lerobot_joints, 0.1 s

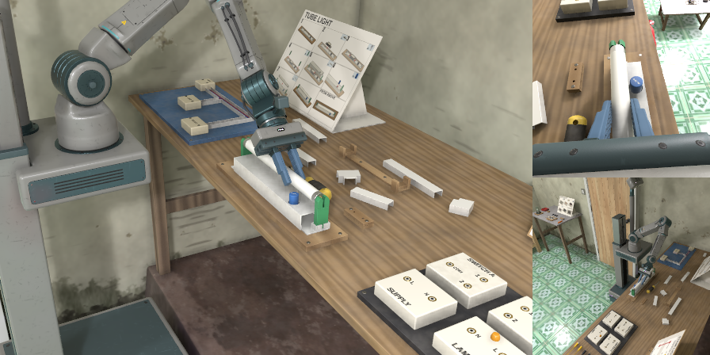R joints -7 51 -57 121 112 0 132, 392 -421 929, -2 -73 -69, -100 3 1, 25. Torso joints 537. Base. Camera -259 -1450 1528, 44 78 -44, 87 -49 1
{"j1.pos": -7.1, "j2.pos": 50.9, "j3.pos": -56.9, "j4.pos": 121.2, "j5.pos": 111.7, "j6.pos": -0.4, "j7.pos": 132.0, "grip.pos": 22, "t1.pos": 537.4, "forward.pos": 0.0, "left.pos": 0.0, "turn_left.pos": 0.0}

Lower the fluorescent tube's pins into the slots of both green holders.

{"j1.pos": -7.7, "j2.pos": 52.0, "j3.pos": -57.7, "j4.pos": 121.3, "j5.pos": 112.0, "j6.pos": 0.8, "j7.pos": 132.3, "grip.pos": 13, "t1.pos": 537.5, "forward.pos": 0.0, "left.pos": 0.0, "turn_left.pos": 0.0}
